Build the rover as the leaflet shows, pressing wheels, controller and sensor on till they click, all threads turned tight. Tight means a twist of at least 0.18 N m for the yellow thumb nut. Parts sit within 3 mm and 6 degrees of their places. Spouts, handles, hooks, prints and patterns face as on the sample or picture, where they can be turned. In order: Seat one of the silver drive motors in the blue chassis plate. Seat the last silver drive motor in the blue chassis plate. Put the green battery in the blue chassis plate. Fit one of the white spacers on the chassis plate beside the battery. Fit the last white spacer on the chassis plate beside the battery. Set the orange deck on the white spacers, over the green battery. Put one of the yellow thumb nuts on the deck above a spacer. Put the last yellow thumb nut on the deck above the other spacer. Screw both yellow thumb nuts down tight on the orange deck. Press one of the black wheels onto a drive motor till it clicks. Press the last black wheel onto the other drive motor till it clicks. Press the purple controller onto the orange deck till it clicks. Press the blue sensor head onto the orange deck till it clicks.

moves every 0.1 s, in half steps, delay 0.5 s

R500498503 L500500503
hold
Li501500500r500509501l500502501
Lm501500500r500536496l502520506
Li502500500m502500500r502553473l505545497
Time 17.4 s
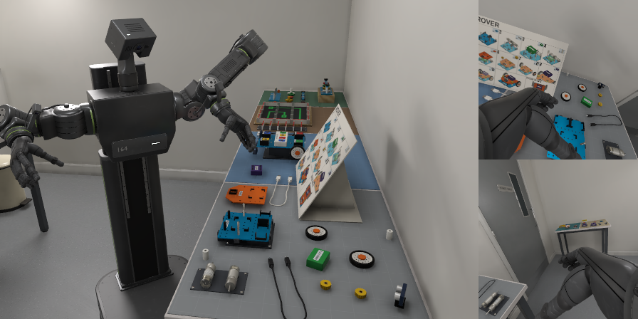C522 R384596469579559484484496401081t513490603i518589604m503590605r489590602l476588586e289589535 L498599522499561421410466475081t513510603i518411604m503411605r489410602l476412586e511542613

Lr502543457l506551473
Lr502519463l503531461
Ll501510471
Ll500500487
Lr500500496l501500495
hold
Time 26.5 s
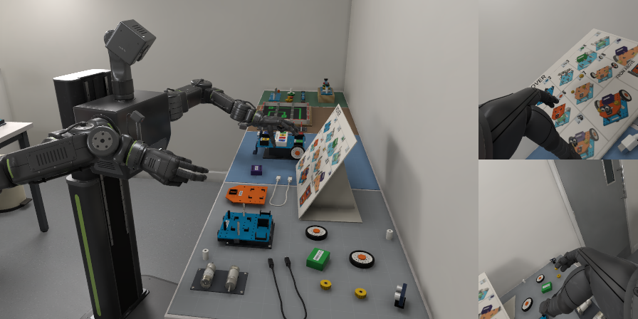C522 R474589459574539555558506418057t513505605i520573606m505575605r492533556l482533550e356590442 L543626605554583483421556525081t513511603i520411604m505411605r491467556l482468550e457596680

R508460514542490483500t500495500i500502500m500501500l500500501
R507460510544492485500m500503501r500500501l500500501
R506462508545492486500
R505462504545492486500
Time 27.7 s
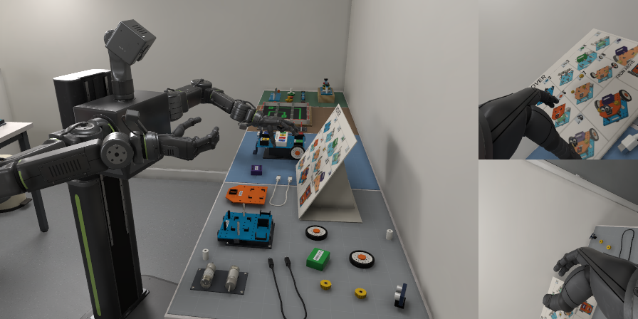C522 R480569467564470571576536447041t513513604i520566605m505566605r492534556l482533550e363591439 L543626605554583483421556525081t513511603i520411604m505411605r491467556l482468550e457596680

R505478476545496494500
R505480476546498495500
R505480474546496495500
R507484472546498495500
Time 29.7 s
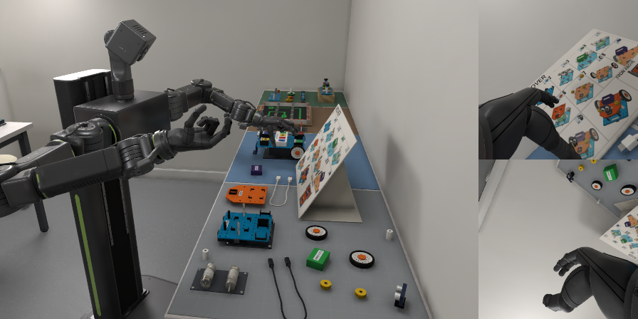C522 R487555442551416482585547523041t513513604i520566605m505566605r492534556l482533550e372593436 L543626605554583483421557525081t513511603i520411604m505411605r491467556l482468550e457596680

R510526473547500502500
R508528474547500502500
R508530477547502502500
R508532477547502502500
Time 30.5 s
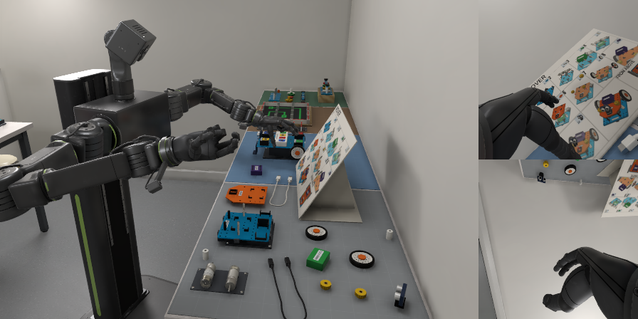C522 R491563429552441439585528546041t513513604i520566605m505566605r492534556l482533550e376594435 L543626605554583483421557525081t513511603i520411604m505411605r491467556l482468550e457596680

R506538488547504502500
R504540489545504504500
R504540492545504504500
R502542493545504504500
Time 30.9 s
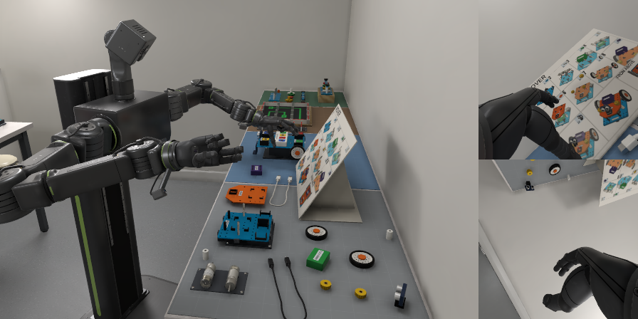C522 R493570425552461424585515551041t513513604i520566605m505566605r492534556l482533550e378595435 L543626605554583483421557525081t513511603i520411604m505411605r491467556l482468550e457596680

R503542498545504504500
R502542499546506505500
R501542502546506505500
R500542503546506505500
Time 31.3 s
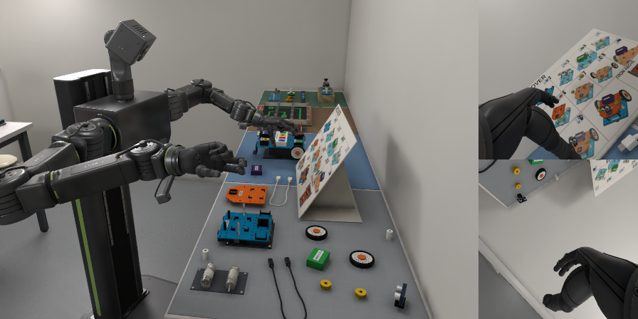C522 R494578422551484416586503552041t513513604i520566605m505566605r492534556l482533550e380595435 L543626605554583483421557525081t513511603i520411604m505411605r491467556l482468550e457596680

R499544506546506505500
R499542508545506504500
R500542510546508505500
R500540513545508506500
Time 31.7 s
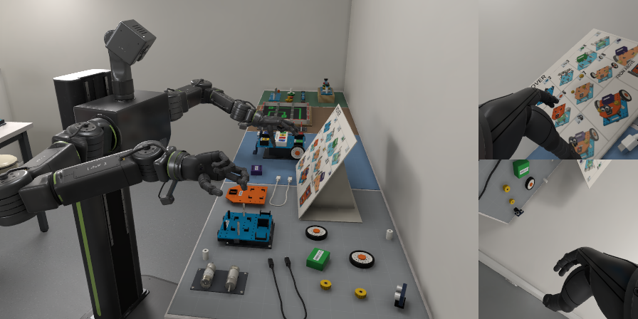C522 R495586421549509413587491549041t513513604i520566605m505566605r492534556l482533550e381596434 L543626605554583483421557525081t513511603i520411604m505411605r491467556l482468550e457596680

R498540514545508506500
R496540518545508506500
R494538519545508506500
R494536522545510506500
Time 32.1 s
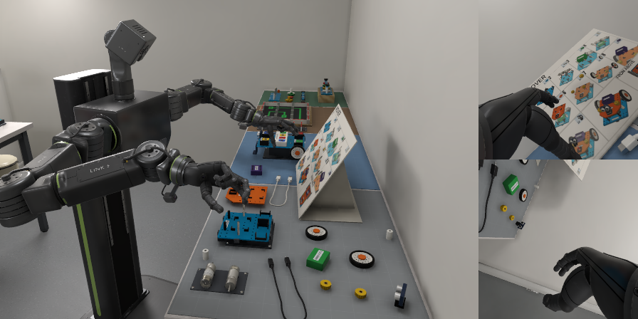C522 R495594422546534418589481541041t513513604i520566605m505566605r492534556l482533550e383596434 L543626605554583483421557525081t513511603i520411604m505411605r491467556l482468550e457596680

R494536522545510506500
R494536525545510506500
R494534525543510508500
R493532528544510509500
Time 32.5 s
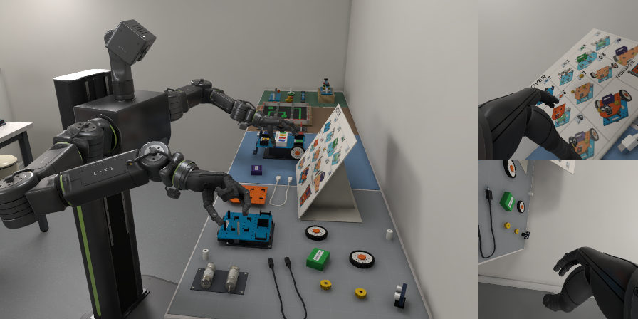C522 R495603425540556428592474531041t513513604i520566605m505566605r492534556l482533550e384597434 L543626605554583483421556525081t513511603i520411604m505411605r491467556l482468550e457596680

R492528529542510509500
R494518522529508506500
hold
hold
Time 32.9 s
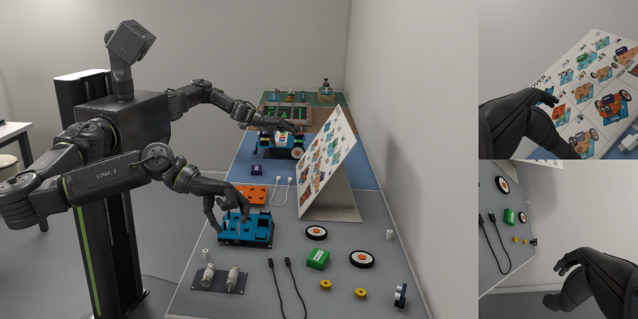C522 R494610429534575443594471518041t513513604i520566605m505566605r492534556l482533550e386598434 L543626605554583483421556525081t513511603i520411604m505411605r491467556l482468550e457596680

hold
hold
hold
hold
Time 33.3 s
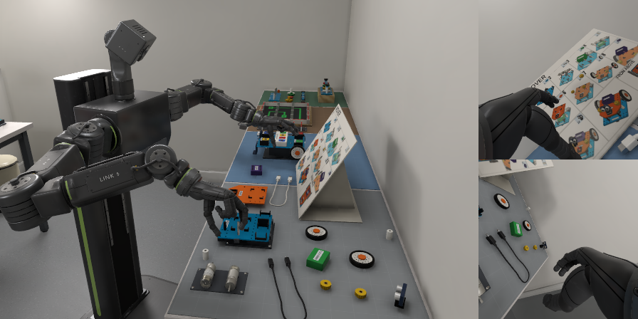C522 R493615434527588461596473506041t513513604i520566605m505566605r492534556l482533550e387598434 L543626605554583483421556525081t513511603i520411604m505411605r491467556l482468550e457596680

R496498501
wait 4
R496508511515504504500
R494516522530508507500
R491522532540512510500
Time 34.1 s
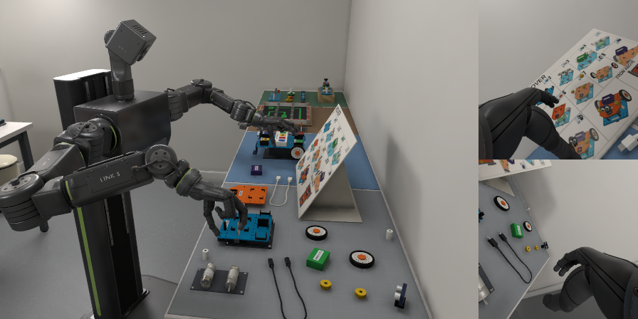C522 R493616434527589463596473504041t513513604i520566605m505566605r492534556l482533550e387598434 L543626605554583483421557525081t513511603i520411604m505411605r491467556l482468550e457596680

R491522534543512510500
R489520536543514510500
R489516536540512510500
R492510526529510508500
hold
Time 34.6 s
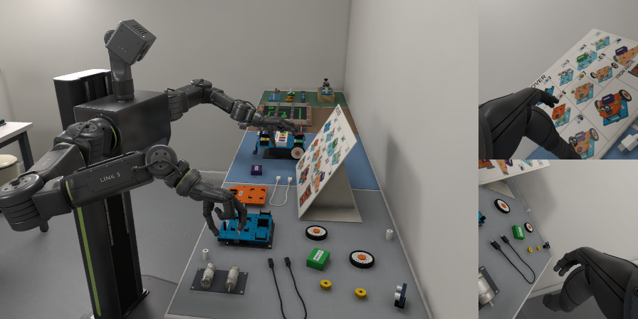C522 R492617436525592469597474501041t513513604i520566605m505566605r492534556l482533550e387598434 L543626605554583483421557525081t513511603i520411604m505411605r491467556l482468550e457596680

hold
hold
hold
R497526500
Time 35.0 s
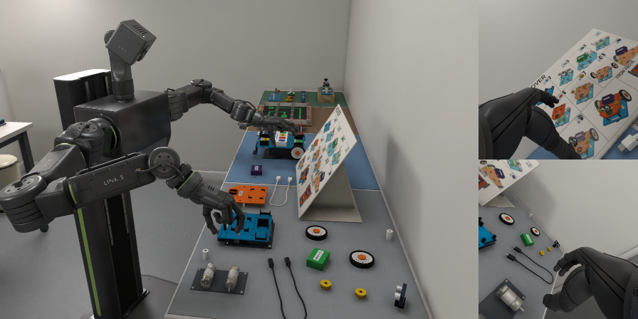C522 R491621443517598491598482488041t513513604i520566605m505566605r492534556l482533550e389599434 L543626605554583483421557525081t513511603i520411604m505411605r491467556l482468550e457596680

R499552498
R498584497
R498598497
R498598497e491514502
R498582497e494514502
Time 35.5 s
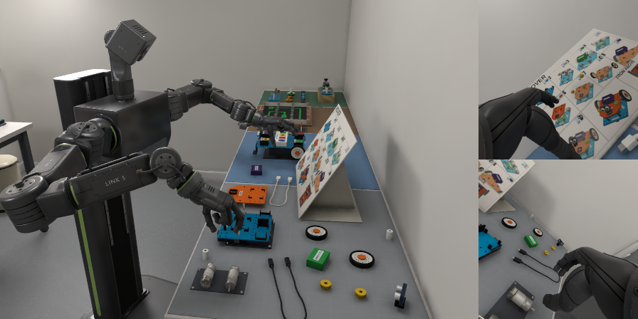C522 R490622445515599497598485484041t513513604i520566605m505566605r492534556l482533550e389599434 L543626605554583483421557525081t513511603i520411604m505411605r491467556l482468550e457596680

R497552500
hold
hold
hold
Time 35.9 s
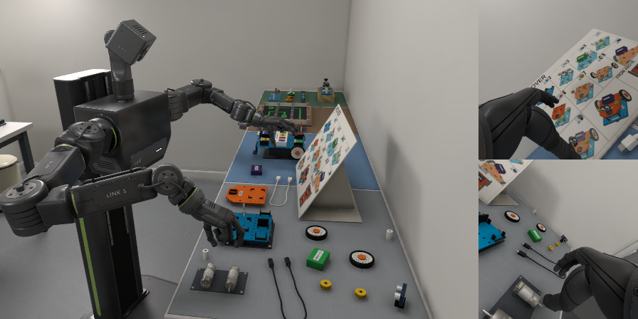C522 R490631444515599497598485484041t513513604i520566605m505566605r492534556l482533550e388602434 L543626605554583483421556525081t513511603i520411604m505411605r491467556l482468550e457596680

hold
R512524506500500497500
R523550510
R521560512
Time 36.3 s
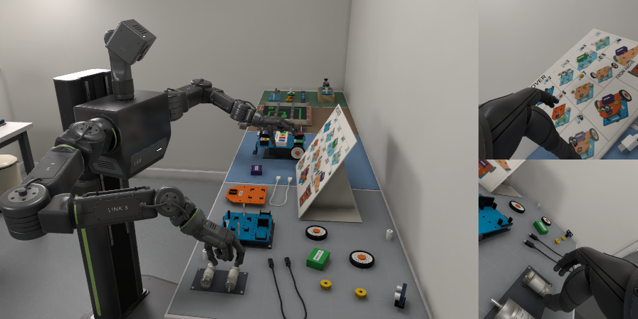C522 R490645444515599497598485484041t513513604i520566605m505566605r492534556l482533550e387604435 L543626605554582483421557525081t513511603i520411604m505411605r491467556l482468550e457596680

R510552507
R502534503
R498522501
R498512501
hold
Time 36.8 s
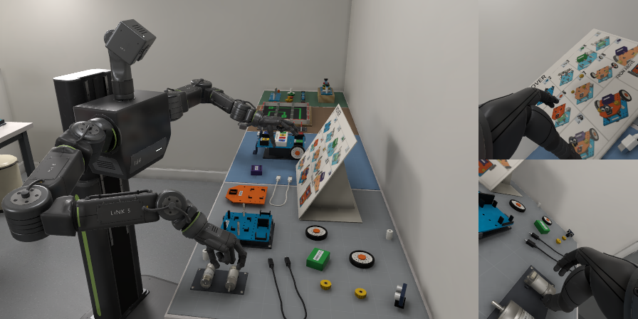C522 R491647444516599497597484484041t513513604i520566605m505566605r492534556l482533550e389606435 L542626605554582483421557525081t513511603i520411604m505411605r491467556l482468550e457596680

hold
Rt500503500i500497500m500497500
Rt500509500i500492500m500491500
Rt500512500i500488500m500488500
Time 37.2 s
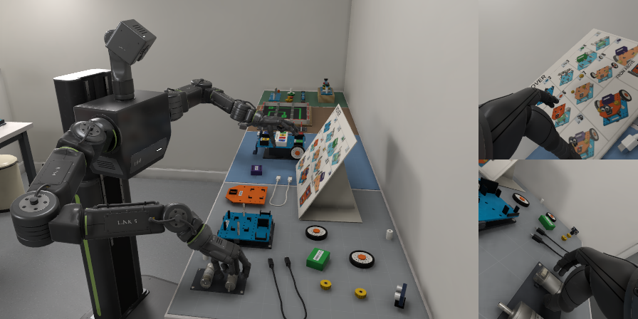C522 R494656445516599498597484484041t513513604i520566605m505566605r492534556l482533550e390609435 L543626605554583483421557525081t513511603i520411604m505411605r491467556l482468550e457596680

Rt500511500i500488500m500489500
Rt500503500i500494500m500494500
Ri500498499m500498499
R497500500t501510497i499496498m500496497r500500498l500500498
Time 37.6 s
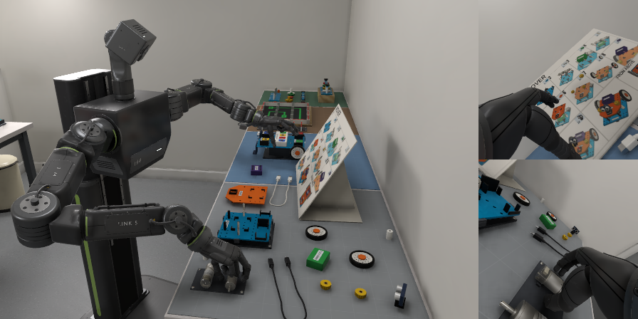C522 R494657445516599498597484484040t513513604i520565605m505565605r492534556l482533550e390609435 L543626605554583483421556525081t513511603i520411604m505411605r491467556l482468550e457596680

Rt502518494i499493497m500493496l501500498
Rt502519494r500500497l501500498
Ri499491498m499491497l501500498
Rr500500498
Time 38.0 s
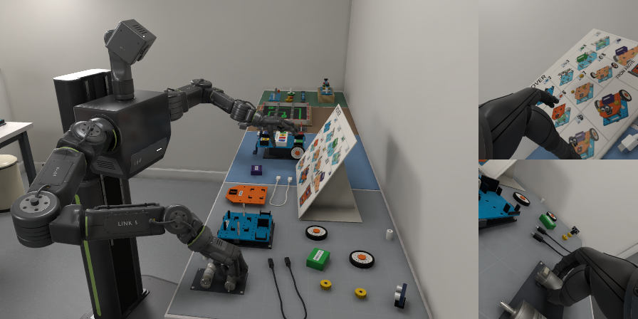C522 R494656445516599498597484484022t513521605i520555606m505555606r492534556l482533550e390609435 L543626605554583483421557525081t513511603i520411604m505411605r491467556l482468550e457596680

Rt501517495r500500498l500500498
Rr500500498l500500498
hold
Rt501518495i499491497r500500498l500501498
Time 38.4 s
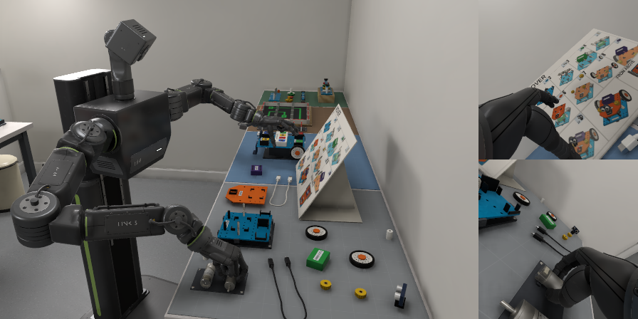C522 R494657445516599498597484484020t513522604i520555605m506555605r492534554l482533548e390609435 L543626605554583483421556525081t513511603i520411604m505411605r491467556l482468550e457596680

R498484501
R499460506499500496500
R506440521498502487500m500492497r500501498l500501499
R518436547495502474500
R531446574495502466500
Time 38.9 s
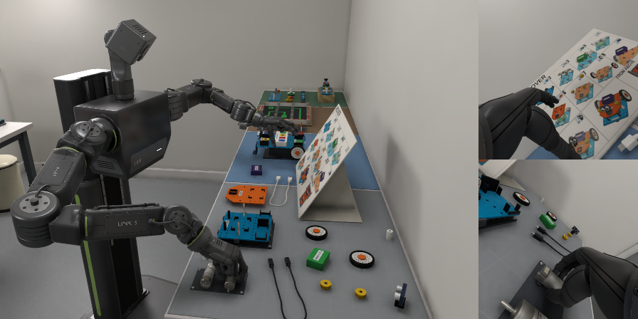C522 R494657445516599498597484484020t513522604i520555606m505554605r492533551l482533545e390609435 L543626605554583483421557525081t513511603i520411604m505411605r491467556l482468550e457596680

R542458596496500465500
R548468607497500472500e558538511
R550474610500502483500t501519494r500501499e580540517
R553476610500502497500e602534523
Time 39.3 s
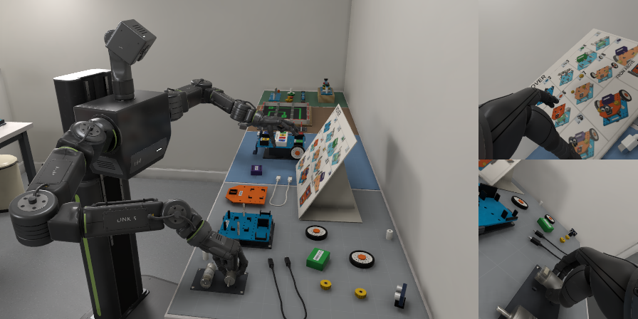C522 R494652446519598497597481484020t513522604i520554605m505554605r492534549l482534544e390608435 L543626605554583483421556525081t513511603i520411604m505411605r491467556l482468550e457596680

R554478612503502510500e618526531
R550486600503500518500e618516537
R540498583503500518500e598510537
R525506556502500513500
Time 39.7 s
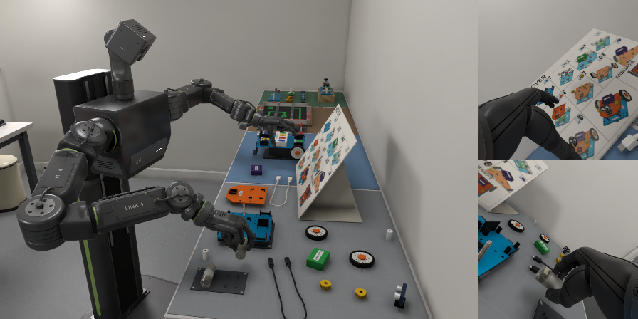C522 R501644461536593494592463484020t513522604i520554605m505554605r492534548l482535543e395612436 L543626605554583483421556525081t513511603i520411604m505411605r491467556l482468550e457596680

hold
R503500510
R498498501501500502500
hold
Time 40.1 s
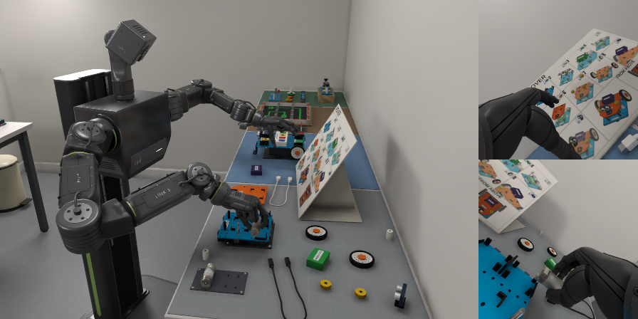C522 R511640479534594495592466482020t512522604i520554605m505554605r492535547l482535543e413617441 L543626605554583483421556525081t513511603i520411604m505411605r491467556l482468550e457596680

hold
R497506500500498500500
R497514500
R497520500500498500500
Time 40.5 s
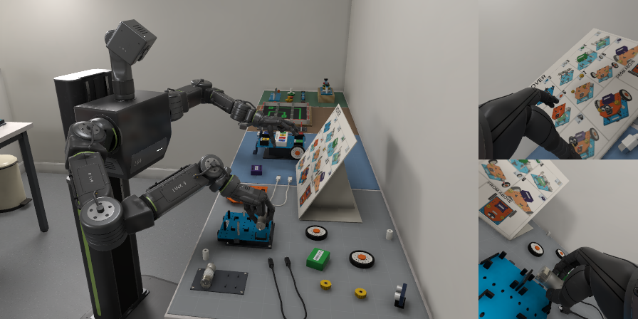C522 R514641487528596495594472482020t512522604i520554605m505554605r492535547l482535543e422618445 L543626605554583483421557525081t513511603i520411604m505411605r491467556l482468550e457596680

R497520500
R498518501
R498516504
R498510507
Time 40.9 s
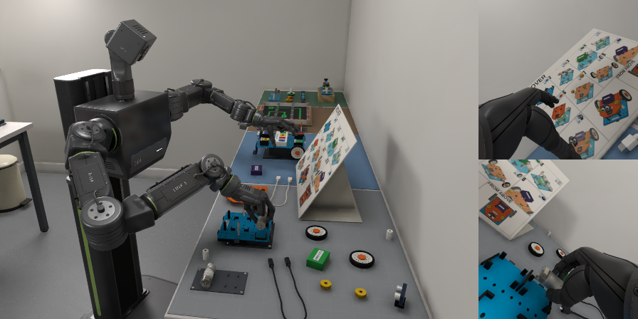C522 R514641487527596496594472482020t512522604i520554605m505554605r492535547l482535543e422618445 L543626605554583483421556525081t513511603i520411604m505411605r491467556l482468550e457596680

R500504510
R500500510t503519494r499501500
R500500510
R499502506
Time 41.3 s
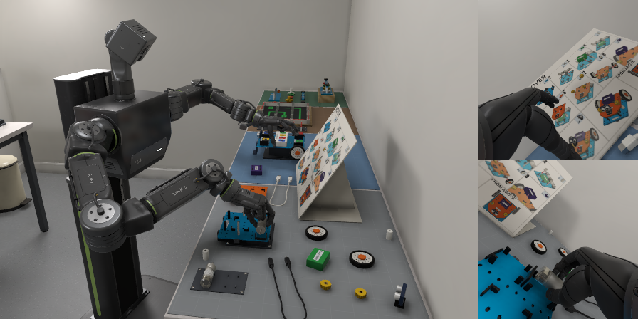C522 R514645487527596496595472483020t512522604i520554605m505554605r492535547l482535543e421620445 L543626605554583483421556525081t513511603i520411604m505411605r491467556l482468550e457596680

R498504504
R497506502
R497506502
hold
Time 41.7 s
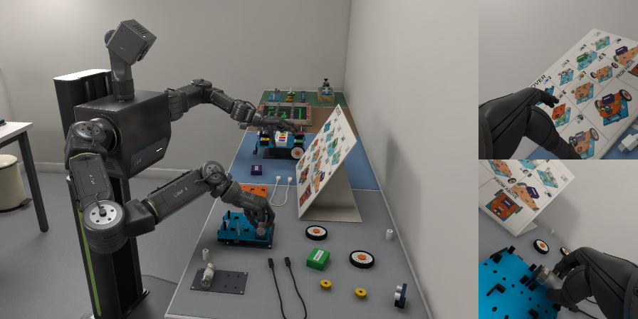C522 R514647488527596496595472483020t512522604i520554605m505554605r492535547l482535543e422621446 L543626605554583483421556525081t513511603i520411604m505411605r491467556l482468550e457596680

R498502501
hold
hold
hold
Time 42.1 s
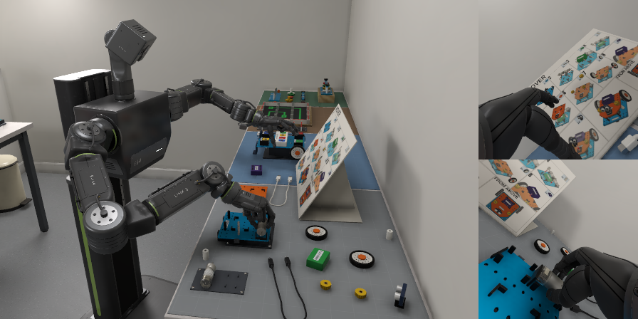C522 R515647489527596496595472483020t512522604i520554605m505555605r491536547l482535543e422621446 L543626605554583483421556525081t513511603i520411604m505411605r491467556l482468550e457596680

hold
hold
hold
hold
hold
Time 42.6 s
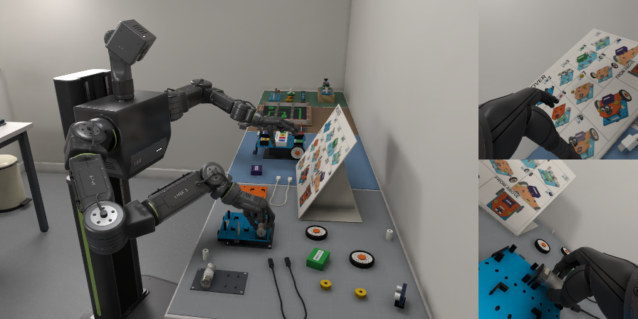C522 R514648489527596496595472483020t512522604i520554605m505555605r491536547l482535543e422622446 L543626605554582483421557525081t513511603i520411604m505411605r491467556l482468550e457596680

Rt505518494
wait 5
Rt503514496i499494498m500494498
Rt501505499i500498499m500498499
Rt500499500i500501500m500501500
Rt500499500i500501500m500501500
Rt500498500i500502500m500502500
Rt501498500i500502500m500502500
Rt501495500i500506500m500506500r500499501l500500501
Rt500497500r500499504l500499503
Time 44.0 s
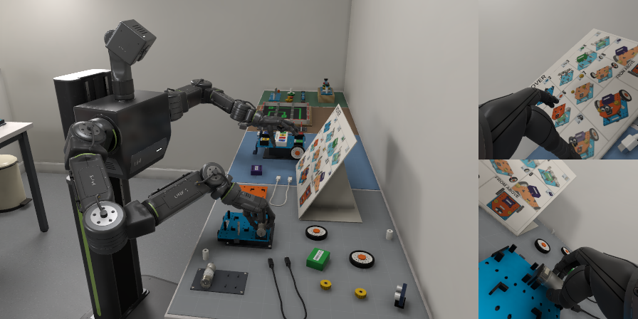C522 R514648489527596496595472483021t512521604i520555605m505555605r491536547l482535543e422622446 L543626605554583483421557525081t513511603i520411604m505411605r491467556l482468550e457596680

Rr500499503l500499502
Rr500499505l501498503
R496496498l501499503
R490482490498498501500r500499504
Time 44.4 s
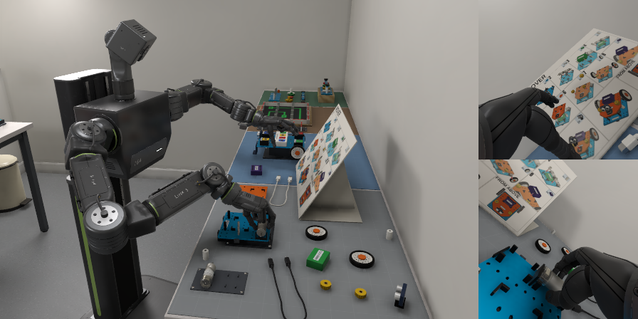C522 R515648489527596496595472483026t512519604i520557605m505557605r491536547l482535543e422622446 L543626605554583483421556524081t513511603i520411604m505411605r491467556l482468550e457596680

R485468484t500503500i500498500m500497500r500500503l500500503
R486470485t500508500i500492500m500491500
R491480492t500511500i500488500m500487500
Rt500511500i500490500m500494499
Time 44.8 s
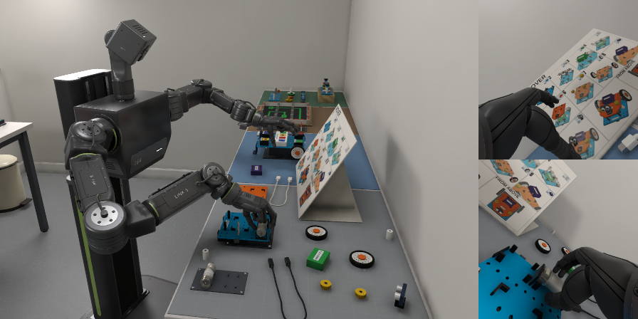C522 R515648489527596496595472483034t512516604i520562605m505562606r491534551l482533546e422622446 L543626605554583483421556525081t513511603i520411604m505411605r491467556l482468550e457596680

Rt500503500m500495499
Rt500503500
Rt501503499i500497499m500497499
Rt502516494i499492497m500492497r500500498l501500498
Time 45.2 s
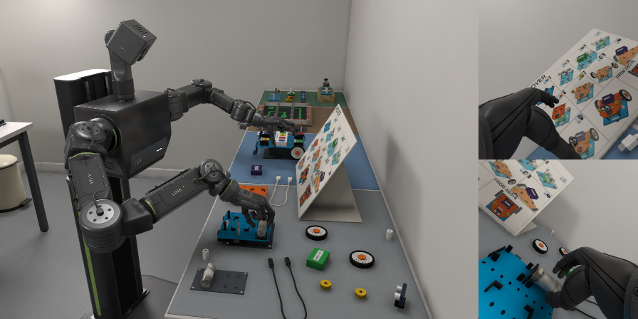C522 R513644487527596496595473484028t512519604i520559605m505559606r491534555l482533550e420620445 L543626605554582483421557525081t513511603i520411604m505411605r491467556l482468550e457596680

R497500500t500501500i500499500m500500501r501500500l501500500
R497504500t501509497i499496499m500497499r500500499l500500499
R497510500t499493503i500504502m500504502r500500501l500500501
R498514501t499495502i500504501
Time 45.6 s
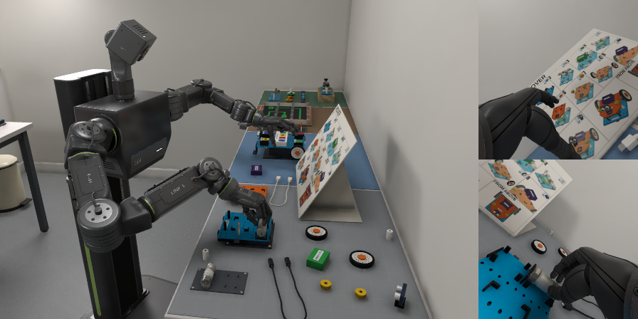C522 R513644487527596496595473484010t512527604i520549605m505550605r491534556l482533550e420619444 L543626605554583483421556525081t513511603i520411604m505411605r491467556l482468550e457596680

R498520501
R498522501i501503501
R498522501m500501501
R498524501
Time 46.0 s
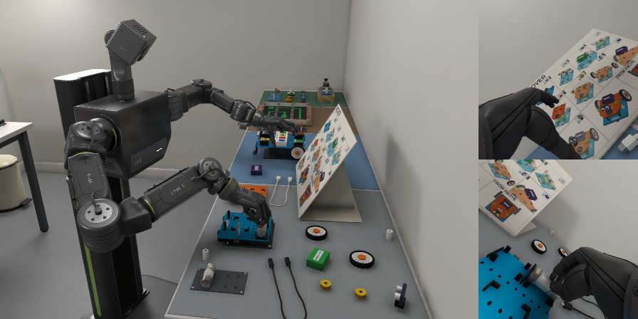C522 R513644487527596496595473484000t513535602i520546604m505547604r492534555l482533549e420619444 L543626605554583483421556525081t513511603i520411604m505411605r491467556l482468550e457596680

R498528501
R498530501i500499499m500500502
R497532500
Rt501499500
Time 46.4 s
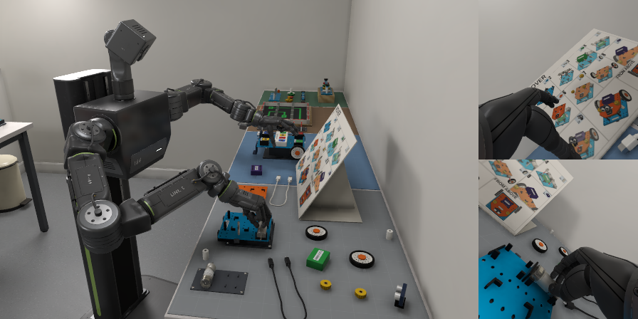C522 R513645487527596495595472484007t512530604i520550606m505549604r492534556l482533550e420620445 L543626605554582483421557525081t513511603i520411604m505411605r491467556l482468550e457596680

Rt501501500i499498500m500502503
Rt501507498i499495499m500499501r500500499l500500499
R499530498t501508498r500500498l500500498
Rm500498501
